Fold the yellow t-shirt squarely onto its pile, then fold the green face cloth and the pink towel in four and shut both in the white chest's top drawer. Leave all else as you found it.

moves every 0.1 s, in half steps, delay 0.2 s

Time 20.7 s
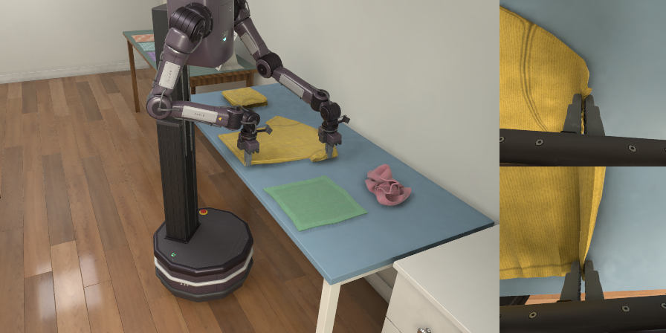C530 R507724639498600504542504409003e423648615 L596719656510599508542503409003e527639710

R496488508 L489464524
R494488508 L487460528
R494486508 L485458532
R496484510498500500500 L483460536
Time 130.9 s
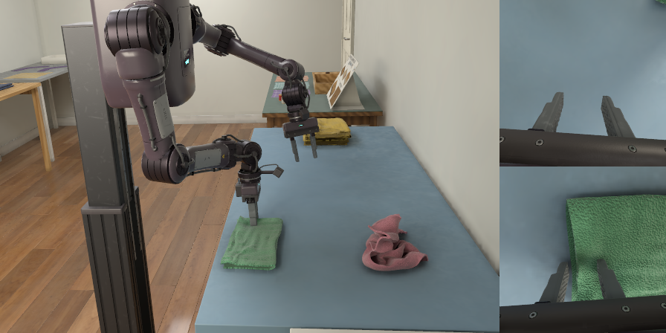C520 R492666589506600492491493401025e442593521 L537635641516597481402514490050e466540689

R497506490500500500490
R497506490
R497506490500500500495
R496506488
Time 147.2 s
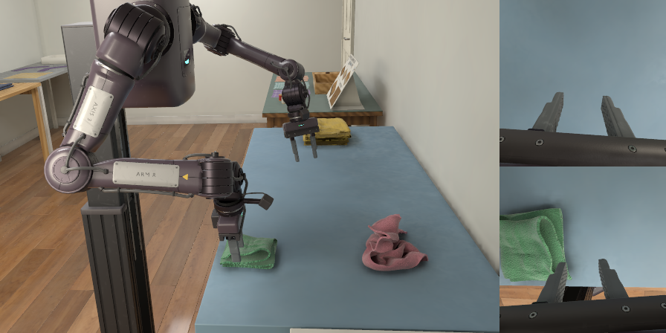C520 R482650514509598520487521403041e402583485 L537635641516597481402514490050e466540689

R514484506485482485500 L509508466498506501500
R515484503485482485500 L509508466498506501497
R514484504485480485500 L509508466498506501500
R513484507485480485500 L507508467498504501500
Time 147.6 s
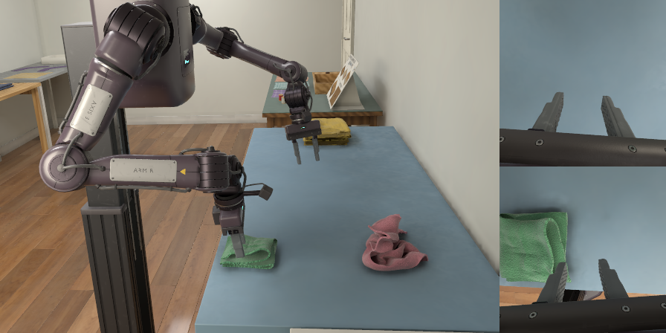C520 R485647516515598512500513401041e400580480 L538637636514597479401513493050e470544686

R514484509484482483500 L507508467498504501500e526510484
R514484509484482483500 L509508466498506501500e526512481
R515486508485482485500 L512506467498506501500
R515486508487482484500 L508508468498504501500
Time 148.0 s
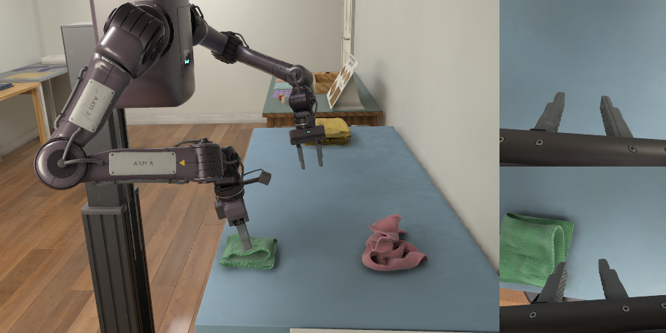C520 R489644518526596502517498402041e406572463 L541639627512597477401512497047e475547683

R514488509487480484500 L508508468498504501500
R512490510485480485500 L507508467498504501500
R513492511485482485500 L508506468498504501500
R510494510485484485500e584494487 L509506470498506501497
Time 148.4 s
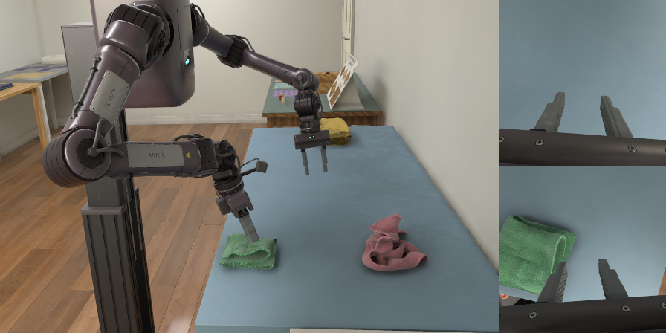C520 R492641519536593497530486406041e424564449 L543641621511596475401511500047e479551679

R510498510485484485500e573508502 L508508468498506501500
R510498510485482485500e573518518 L507508467498504501500
R510498510484484486500e582524531 L508508468498504501500
R510500510480486488500 L507506471498504501500
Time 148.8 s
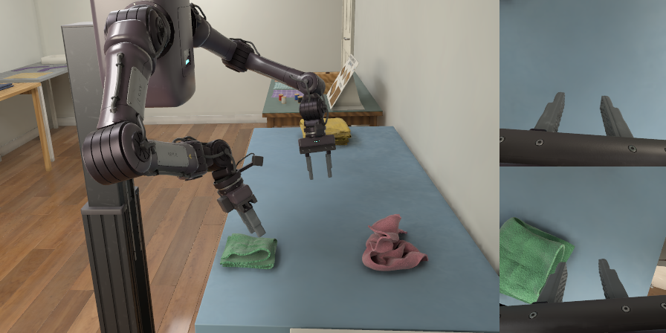C520 R496640522548587492541470414041e442565449 L546644613508596473401510504044e483554674

R509500509484490491500 L506504477498504501500
R505500504490494494500 L505504484
R497500515494494497500e558506532 L502502487500502500500
R494500526496494497500e609482546 L500500487
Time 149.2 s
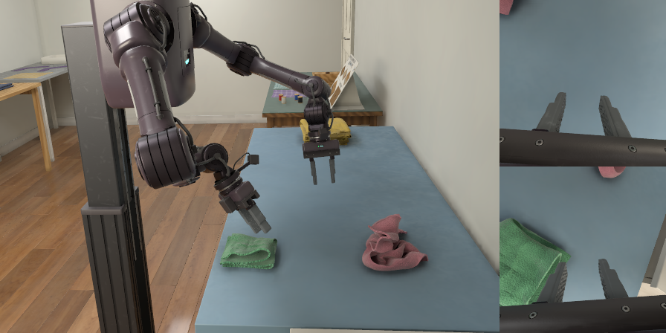C520 R498640523555583487545458421041e457569457 L548645608507596472401509507044e487556670

R504498507493496495500e637448552 L502502487500502500500
R510498485490498494500e600442530 L502502492
R502498487495500498500e542458502
Re510472485
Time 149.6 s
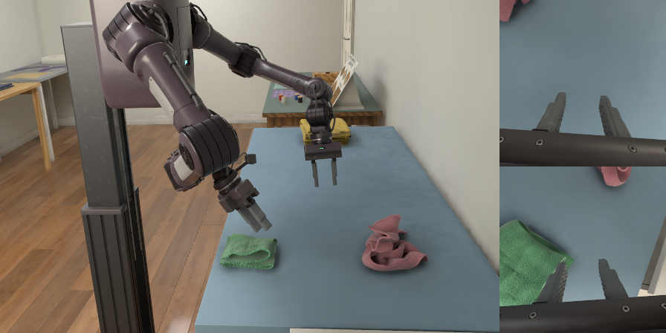C520 R500640525558580485546452425041e482561467 L548646606506596472401509508044e488556668

R491496500e498476479
R494496501e491480475
Re489482476
Re489484476
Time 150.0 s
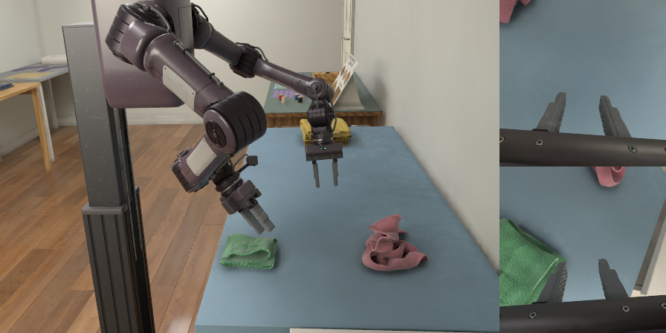C520 R500640524559579484546451426041e485554465 L548645605506596472401509508044e488556668

Re491478475
Re490484478
Re488484477
hold
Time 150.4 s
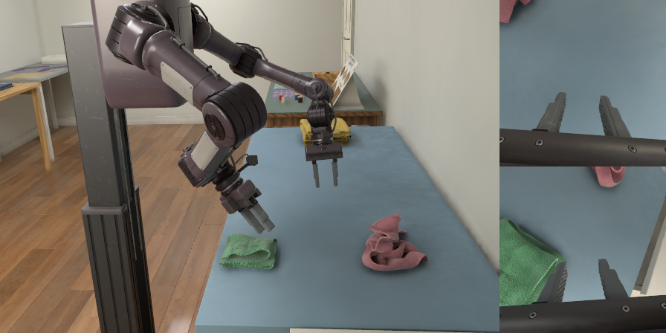C520 R500640524558580484546451426041e485551462 L548646605506596472401509508044e488556668

Re487494484
hold
Re489498488
hold
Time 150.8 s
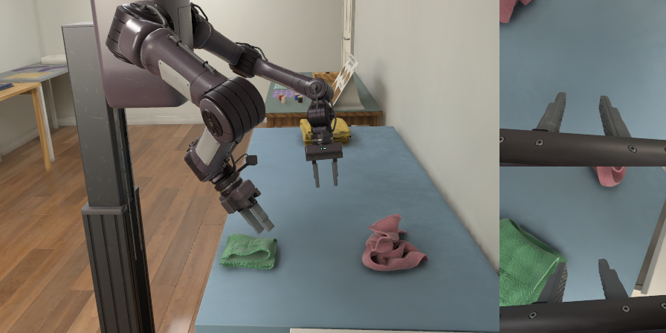C520 R500640524558580484546451426041e484548460 L548646605506596472401509508044e488556668

hold
hold
hold
Re493510499
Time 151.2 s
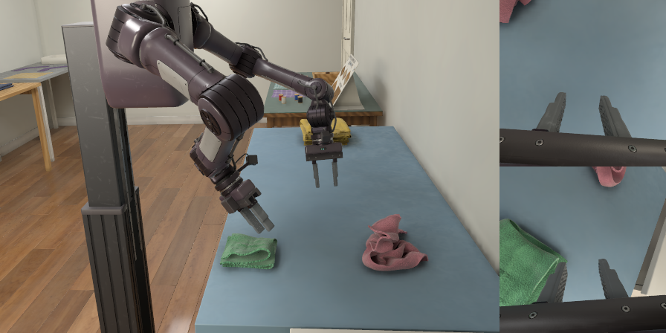C520 R500640524558580484546452426041e484548459 L548646605506596472401509508044e488556668

Re492516502
Re493516504
R498498501499498498497e496520509 L499500498
R505498504490494494500e527502529 L501504486498502501500
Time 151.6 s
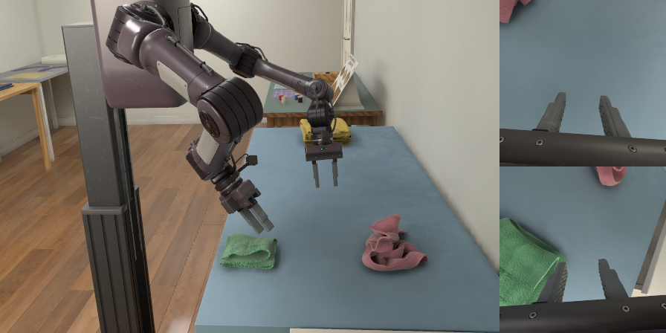C520 R500640524558580484546452426041e483549459 L548646605506596472401509508044e488556668

R508500507483490489500e538486532 L505506472498504501497
R517498511479486486500e479554516 L511508469498506501500
R515500510480486488500e464572513 L511508469498506501500
R522492504475484484500 L507506467498504501500
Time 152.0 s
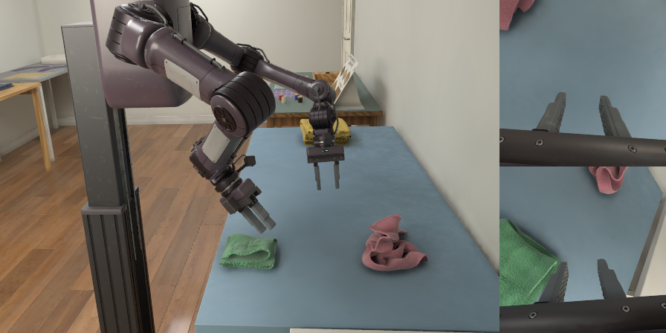C520 R501642527563575481548443434038e488550466 L550648600504595470401508511041e491558664

R531488504472480481500 L507506467498504501500
R530490509472480481500 L507506467498504501500
R518496513476484485497 L510508468498504501500
R514500513478486489500 L510508468498506501500
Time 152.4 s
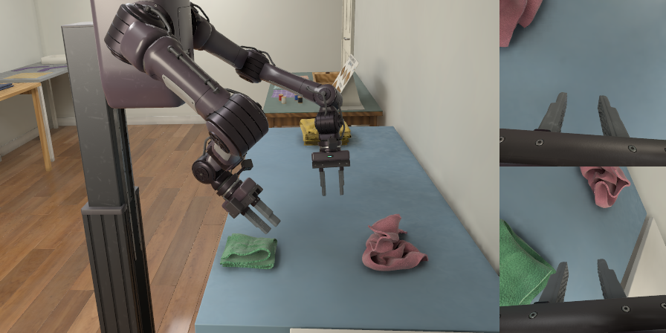C520 R506640529573564477547428450038e486560471 L552649593502595469401507514041e494559658

R514500513478486489496 L508506468498506501500
R514500513480486488500 L508506468498504501500
R514498513480486488500 L508508468497504499497
R516498512480486488500 L508508468497504499500
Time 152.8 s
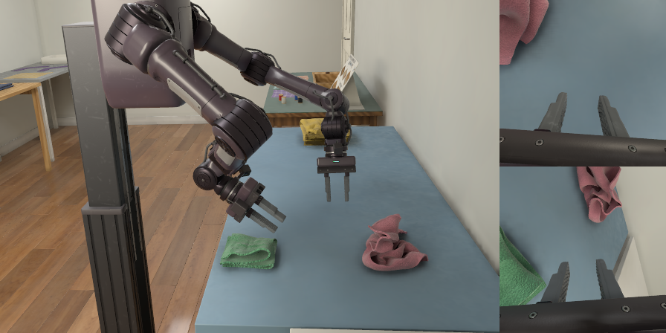C520 R510640532582552476544416469034e488563478 L555652585500595467402506518041e498560650

R514500513480486488500 L508506468498506501500
R516498514479486486500 L507506467
R514498513482488487497 L506506469498504501500
R506500508490494494500 L504504482
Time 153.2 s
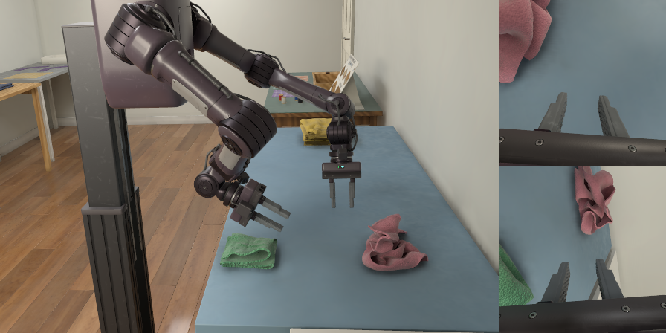C520 R513640535588541477539409486034e490565486 L557653579498594466402506521038e501561643

R501500502497498499500
R498498501
hold
hold
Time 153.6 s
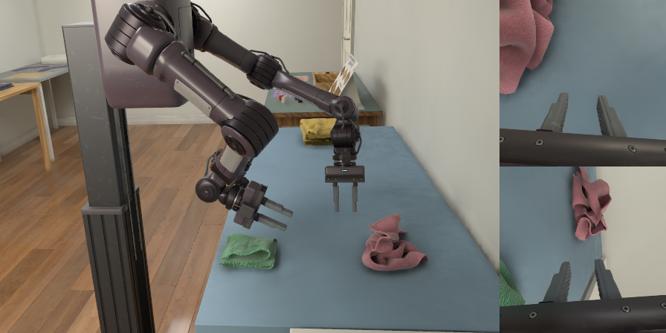C520 R514640536590538478537407491031e491565488 L558654577498594466403506523038e502561640

L497498499
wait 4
L496496500
hold
hold
hold
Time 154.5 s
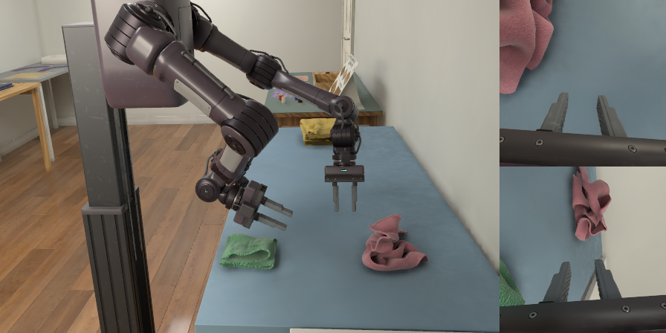C520 R514640536590538478537407491031e491565488 L558654577498594466403506522038e502561640

B502501500
B509502499
L497498499 B520503498
B530505497
B536507496
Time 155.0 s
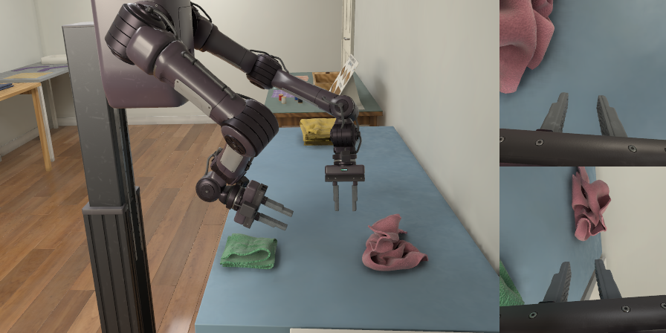C520 R517640536590538478536407491031e495565488 L561653577498594466403506523038e507561640

B541508496
B543508496
B542508496
B538507496
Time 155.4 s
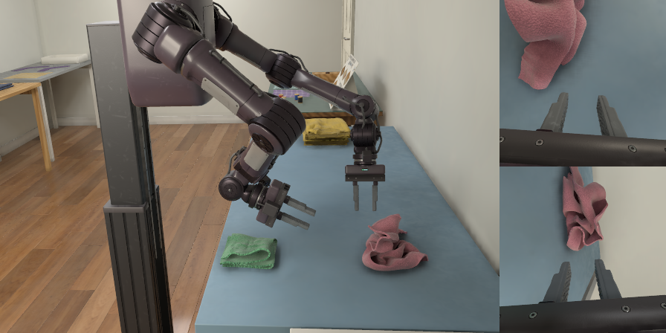C520 R534640537590538477537408491031e512565490 L578654577497594466403506524038e525561641

B533506497
B525505498
B516503499
hold
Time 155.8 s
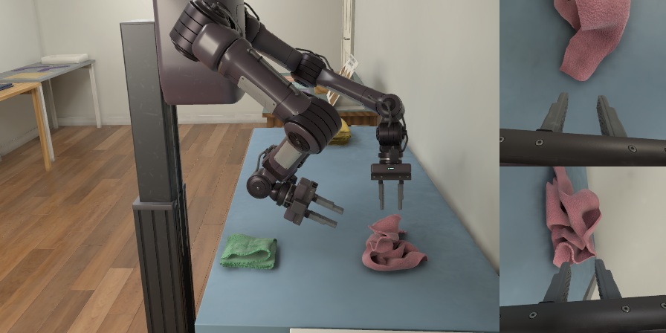C520 R550640538589538476537408490031e526565490 L594654578497594466403506525038e541561643

hold
hold
L497498499
hold
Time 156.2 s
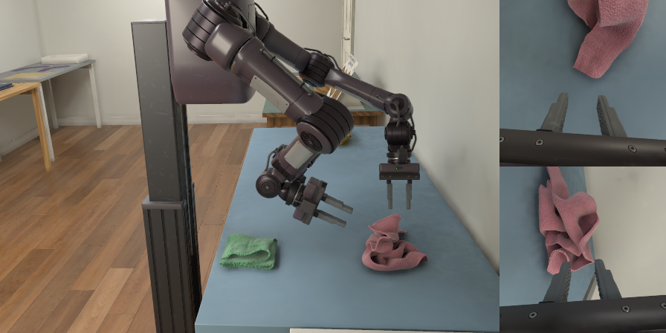C520 R551640538589538476536407490031e527566490 L596653578497594466403506525038e542561643

hold
hold
hold
hold
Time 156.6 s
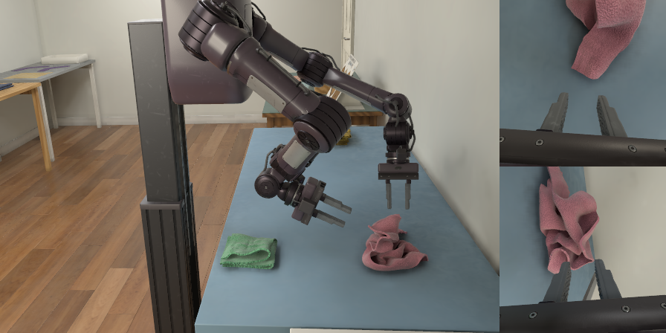C520 R552640538589538476537408490031e527565490 L596654578497594466403506525038e542561642

hold
R506500499 L496502488509504500500
R516504496 L497506477516508500497
R518504495 L498506471519510501500
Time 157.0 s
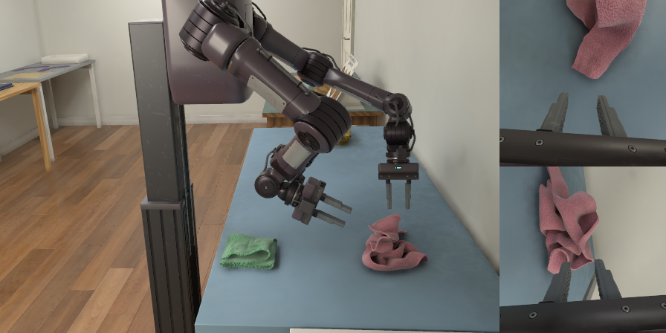C520 R553640538589538476537407490031e528565491 L596654577496595468404505526038e543561640

R517504493 L497508474521510500500
R515504494 L495508478521510500500
R513504495500500500497 L494508480521510500500
R514506497 L496508484521510500500
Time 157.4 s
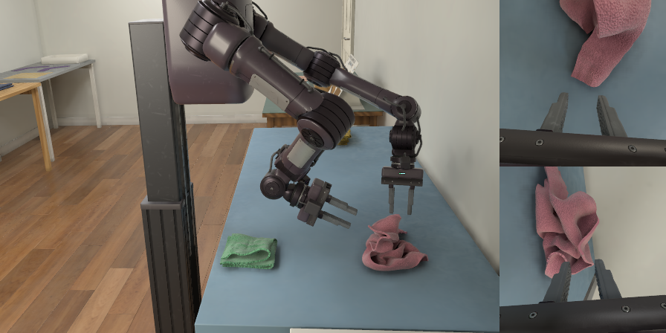C520 R557641537589538476536407490031e530563492 L596656572494598481406501533035e547558625

R517504498 L502506483520508499500
R514504497499500498500 L509502486514506497500e482480385
R510504497 L498504492512506498497e479484409
R508502498 L482510500513506502497e485498458
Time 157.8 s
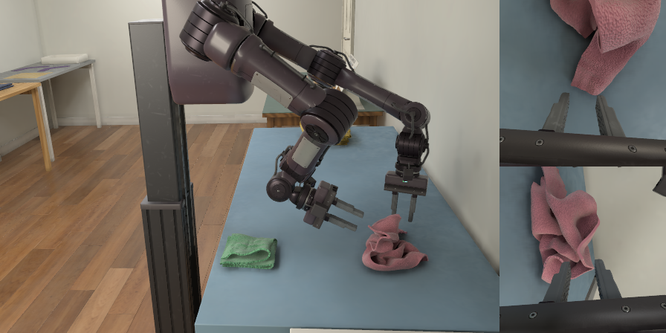C520 R561643536590537476536407490028e531562494 L598658567494600496408496540035e545554603

R512502498 L481510503511506503500e493508495
R517506498 L491510505e496510502
R521508498 L494514501e496510500
R522508495 L496516497500502500500e495512503
